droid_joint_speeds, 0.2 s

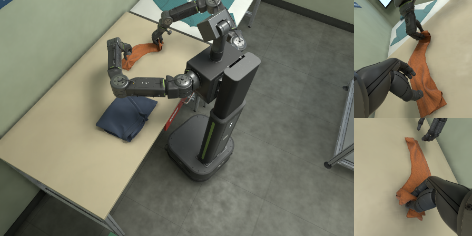R joints 106 25 -118 89 106 -47 0, 542 -48 858, -13 -20 -97, 51 82 -24, 1, tips 13 29 105, 18 42 105, 6 43 105, -11 39 103, -23 40 92. L joints 87 53 -87 90 107 -58 -33, 564 193 897, 0 0 -100, -44 90 0, 39, tips 13 -13 104, 17 -65 105, 4 -65 105, -11 -66 102, -23 -68 92. Torso joints 620. Base. Camera -481 847 2158, 35 -39 -86, -69 -72 5

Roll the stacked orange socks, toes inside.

[-0.06, -0.45, 0.06, -0.60, 0.27, -0.58, -0.18, 1.00, 0.000, 0.000, 0.000, 0.000, 0.000, 0.000, 0.000, 0.000, 0.000, 0.000, 0.000, 0.000, 0.000, 0.000, 0.000, 0.00, 0.00, 0.00, 0.00, 0.00, 0.00, 0.00, 0.51, 0.000, 0.000, 0.000, 0.000, 0.000, 0.000, 0.000, 0.000, 0.000, 0.000, 0.000, 0.000, 0.000, 0.000, 0.000, 0.000, 0.000, 0.000, 0.00]
